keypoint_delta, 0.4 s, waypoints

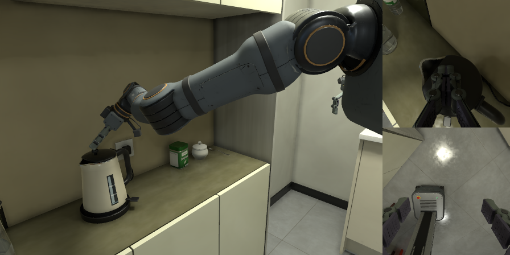R 654 271 1013, 0 100 0, 100 0 -2, 106. L -341 300 803, -68 73 -4, -6 0 100, 0. Camera 562, -1 30 96, 100 3 0

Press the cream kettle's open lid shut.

R498500502495500500504500499 L522481509502502503503502494
